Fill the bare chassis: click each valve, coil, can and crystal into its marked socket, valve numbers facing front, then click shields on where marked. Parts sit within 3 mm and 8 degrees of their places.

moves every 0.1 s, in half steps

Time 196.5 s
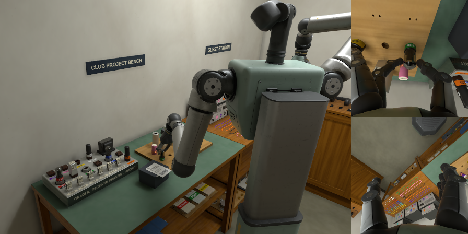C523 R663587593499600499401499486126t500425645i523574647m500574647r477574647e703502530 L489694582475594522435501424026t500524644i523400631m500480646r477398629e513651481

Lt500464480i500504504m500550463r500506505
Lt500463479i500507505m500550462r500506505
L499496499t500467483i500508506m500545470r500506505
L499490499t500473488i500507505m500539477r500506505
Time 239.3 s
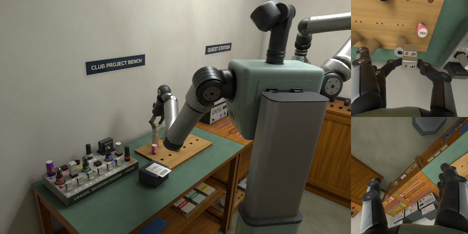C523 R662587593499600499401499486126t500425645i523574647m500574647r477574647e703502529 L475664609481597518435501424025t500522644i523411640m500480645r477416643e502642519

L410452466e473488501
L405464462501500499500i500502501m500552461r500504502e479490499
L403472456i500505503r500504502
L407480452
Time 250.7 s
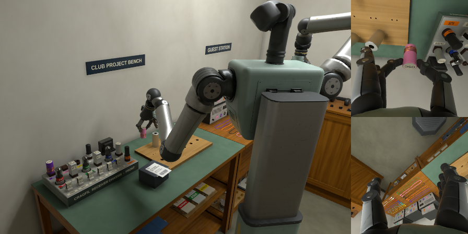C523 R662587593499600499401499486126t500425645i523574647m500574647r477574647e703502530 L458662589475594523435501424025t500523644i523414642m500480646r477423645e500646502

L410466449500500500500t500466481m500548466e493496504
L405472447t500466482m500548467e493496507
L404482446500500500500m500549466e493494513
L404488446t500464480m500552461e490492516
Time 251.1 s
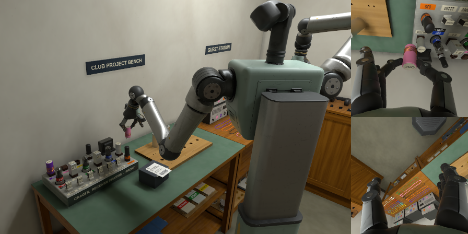C523 R662587593499600499401499486126t500425645i523574647m500574647r477574647e703502530 L438657577476594523435502424024t500522643i523414642m500480646r477423645e499645503

L403492445500500500500e489490520
L403494445e483488523
L404496446501498501500t500467483m500549466r500500501e477484523
L403496445501498501500t500464480m500552461e470480524
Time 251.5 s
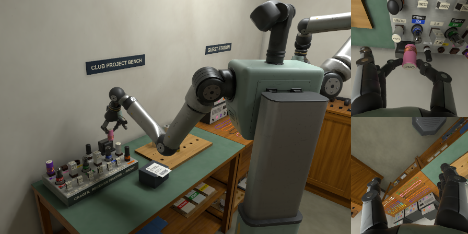C523 R662587593499600499401499486126t500425645i523574647m500574647r477574647e703502530 L416656566477594524435503424024t500522643i523414642m500480646r477422645e496642508

L404498443e466474525
L404500443500500500500e460470522
L404502446e455466520
L407506446501500501500e452464517
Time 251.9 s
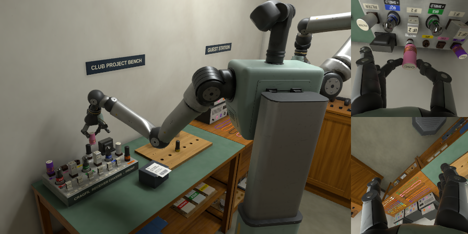C523 R662587593499600499401499486126t500425645i523574647m500574647r477574647e703502530 L395658554478594525435504424024t500522643i523414642m500480646r477423646e487636513

L405510445
L407516446
L410524446
L415534449
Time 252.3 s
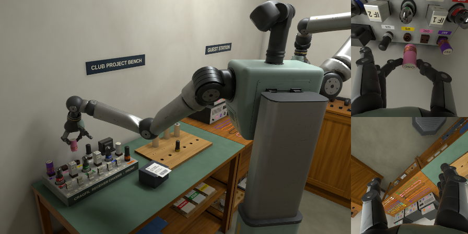C523 R662587593499600499401499486126t500425645i523574647m500574647r477574647e703502530 L375663543478594525434505425024t500522643i523414642m500480646r477423646e476626515

L428544459
L451550470
L473546482
L489538491
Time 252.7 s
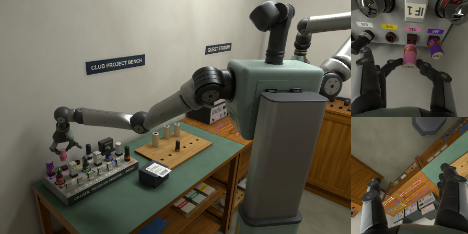C523 R662587593499600499401499486126t500425645i523574647m500574647r477574647e703502530 L365674538478594525434505425024t500522643i523414642m500480646r477423646e467618513

L499526496500500500500
L501514499t500468484i500499499m500548468r500501500
L501504499t500473488i500501500m500542475r500503501
Lt500479492i500501501m500535482r500504501
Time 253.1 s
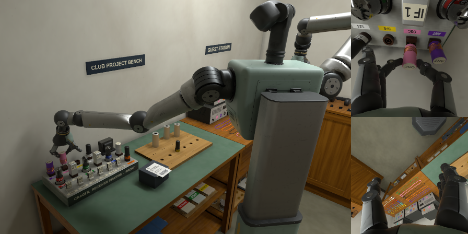C523 R662587593499600499401499486126t500425645i523574647m500574647r477574647e703502530 L365677538478594525434505425025t500522643i523417644m500480646r477424646e467617512

Lt500484495i500498499m500528488
Li500495497r500501500
Lt500483494r500498499
hold
L504496499i500498499r500497499
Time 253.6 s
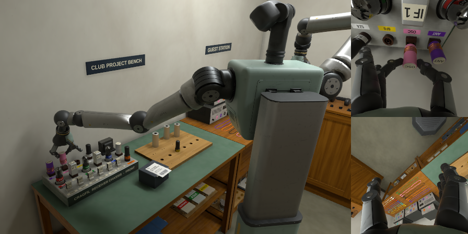C523 R662587593499600499401499486126t500425645i523574647m500574647r477574647e703502530 L365677538478594525434505425025t500523644i523413642m500480646r477425646e467617512

hold
hold
L503496497
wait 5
L503498500499498501500
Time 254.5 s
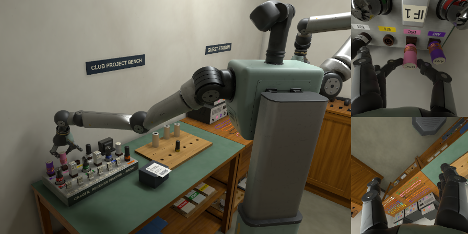C523 R662587593499600499401499486126t500425645i523574647m500574647r477574647e703502530 L365677538478594525434505425025t500523644i523412641m500480646r477423645e467617512

L504500501496496504500
L504504501
L503506500
L501506499
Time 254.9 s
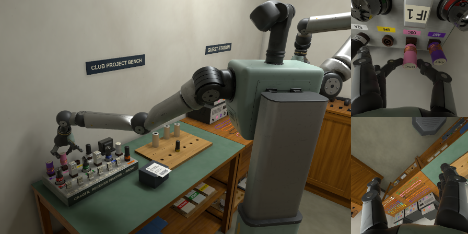C523 R662587593499600499401499486126t500425645i523574647m500574647r477574647e703502530 L365678538476594523436502423025t500523644i523412641m500480646r477423645e468619513

L503506497
L503508497
L503512500
L501510499
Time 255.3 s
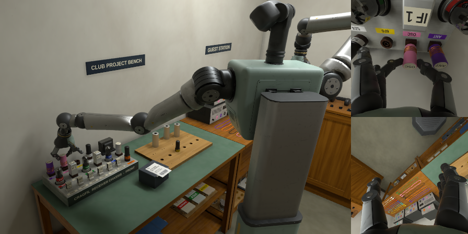C523 R662587593499600499401499486126t500425645i523574647m500574647r477574647e703502530 L365681538476594523436502423025t500523644i523412641m500480646r477423645e468619513

L503506497
hold
L503498500
hold
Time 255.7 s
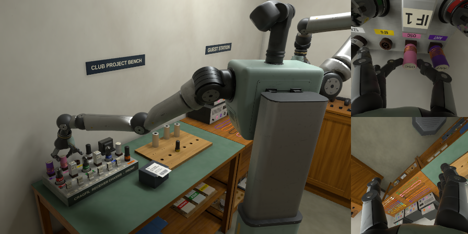C523 R662587593499600499401499486126t500425645i523574647m500574647r477574647e703502530 L365682538476594523436502423025t500523644i523412641m500480646r477423645e468619512

hold
L503512497
L503528497
L504536499t500480493m500530486r500499500
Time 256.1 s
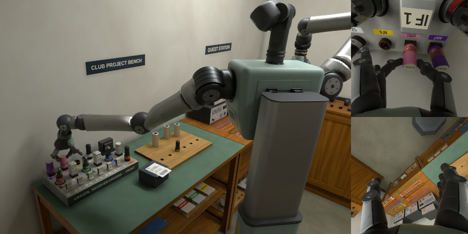C523 R663587593499600499401499486126t500425645i523574647m500574647r477574647e703502530 L365683538475594523436502423025t500523644i523412641m500480645r477423645e467618512

L504544501t500476490m500535482
L503544503t500473488m500541477
Lt500470485m500545473
Lt500467483m500549468
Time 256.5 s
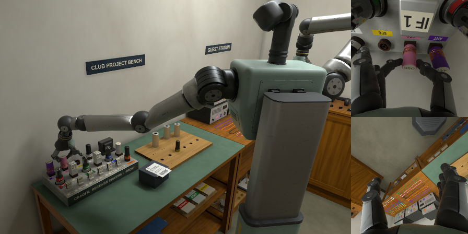C523 R664588593499600499401499486126t500425645i523574647m500574647r477574647e703502530 L365684538474594523436501423024t500522643i523412641m500480644r477422645e467617512

Lt500464480m500552463
L504538501t500465481
L504524501t500466481m500551464
L504508501t500468483m500549468
